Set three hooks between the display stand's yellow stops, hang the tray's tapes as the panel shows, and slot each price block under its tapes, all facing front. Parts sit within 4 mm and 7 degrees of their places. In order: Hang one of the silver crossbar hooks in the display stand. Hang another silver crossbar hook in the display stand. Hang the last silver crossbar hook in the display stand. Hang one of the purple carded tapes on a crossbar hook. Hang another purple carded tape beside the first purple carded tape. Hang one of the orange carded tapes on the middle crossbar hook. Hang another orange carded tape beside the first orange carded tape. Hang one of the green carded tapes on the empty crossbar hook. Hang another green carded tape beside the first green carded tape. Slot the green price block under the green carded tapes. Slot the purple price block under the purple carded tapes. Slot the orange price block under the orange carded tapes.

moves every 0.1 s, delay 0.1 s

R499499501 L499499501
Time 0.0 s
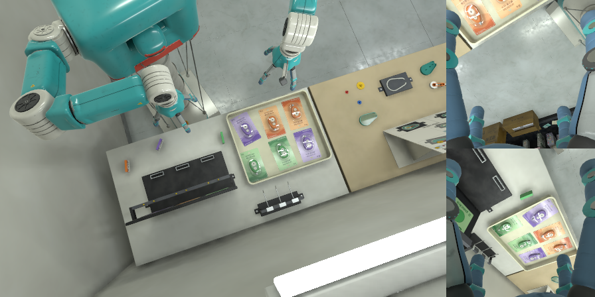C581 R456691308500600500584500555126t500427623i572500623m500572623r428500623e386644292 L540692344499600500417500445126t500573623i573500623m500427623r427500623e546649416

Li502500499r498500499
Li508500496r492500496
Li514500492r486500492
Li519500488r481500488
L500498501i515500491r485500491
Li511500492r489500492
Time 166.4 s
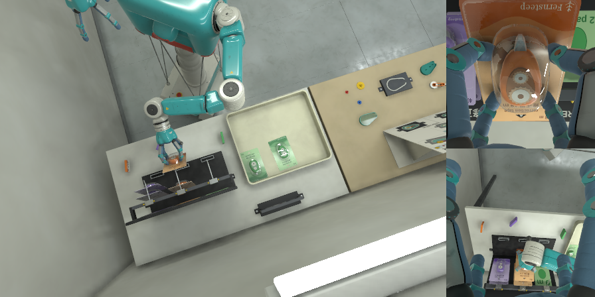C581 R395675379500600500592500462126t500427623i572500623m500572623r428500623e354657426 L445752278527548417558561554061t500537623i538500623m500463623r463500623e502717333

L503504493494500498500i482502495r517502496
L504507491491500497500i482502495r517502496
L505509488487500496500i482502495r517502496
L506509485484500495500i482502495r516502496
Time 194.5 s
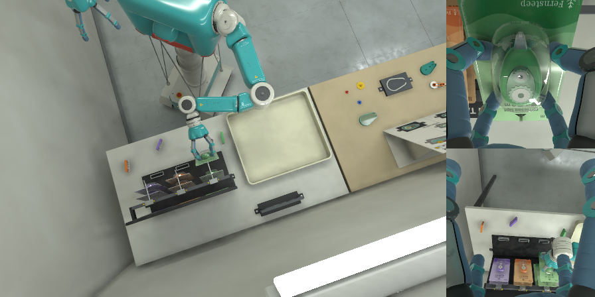C581 R395675379500600500592500462126t500427623i572500623m500572623r428500623e355657427 L477756282532533411560566546061t500539623i539500623m500464623r464500623e532736339

L506506481480501494500i480503495m502516496r516503496e499508501
L507505481479501494500i480503494m502516496r517503495e496508500
L506504483482500494500i480503494m502516496r517503495
L504502487486500495500i480503495m502516496r516503496
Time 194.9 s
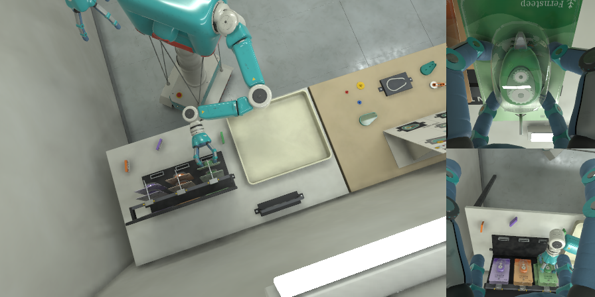C581 R395675379500600500592500462126t500427623i572500623m500572623r428500623e355657427 L480758273533502406567570525061t500539623i539500623m500464623r464500623e531740339

L503501493492501497500i480503495m502516496r517503496
L501501497497501499500i480503495m502516496r517503496
Li480503494m502516496r517503495
Lt500487497i480503495m502516496r517503495
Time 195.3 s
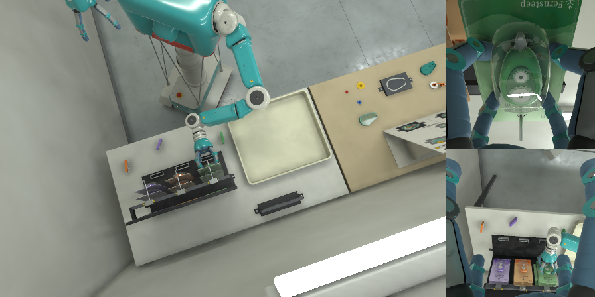C581 R395675379500600500592500462126t500427623i572500623m500572623r428500623e355657427 L481759270532486406571570514061t500539623i539500623m500464623r464500623e530743339

Li480503495m502516496r517503495
Li480503494m502516496r517503495
Li480503495m502516496r517503496
L501500501i480503495m502516496r517503496
Li480503495m502516496r517503496
Li480503494m502516496r517503495
Li480503494m502516496r517503495
Li480503494m502516496r517503495
Li480503495m502516496r517503496
L500499500500500500500i480503495m502516496r517503496
Li480503495m502516496r517503496
Li480503495m502515497r517503496
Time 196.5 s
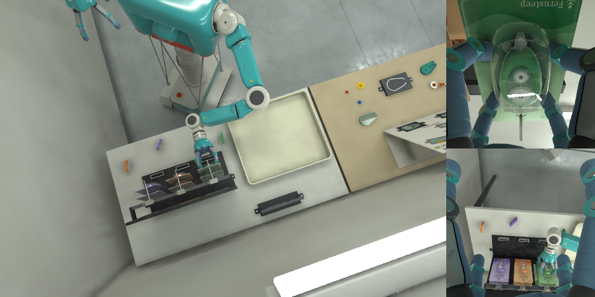C581 R395675379500600500592500462126t500427623i572500623m500572623r428500623e355657427 L481759270532486406571569513061t500539623i539500623m500464623r464500623e530743339

Li480503495m502515497r517503496
L500499500500500500500i480503495m502515497r517503496
Li480503495m502516496r517503496
Li480503495m502516496r517503496
Li480503495m502516496r517503496
Li480503495m502515496r517503496
Lt500493499i489502498m501509498r509502498
Lt500499500i499500500m500501500r501500500
Lt500501500i501500500m500499500r499500500
Lt500502500i502500500m500498500r498500500
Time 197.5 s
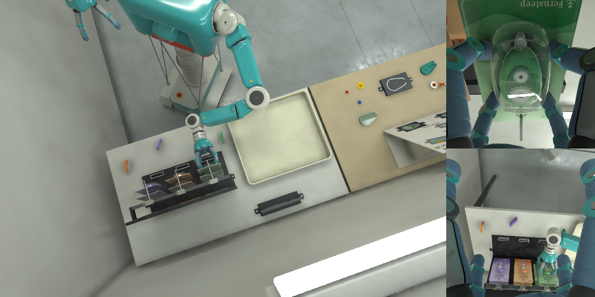C581 R395675379500600500592500462126t500427623i572500623m500572623r428500623e355657427 L481759269532485406571570513063t500540623i540500623m500463623r462500623e530743339

Lt500504500i503500500m500497500r497500500
Lt500507500i507500500m500491500r492500500
Lt500510500i511500500m500487500r486500500
Li509500500r489500500
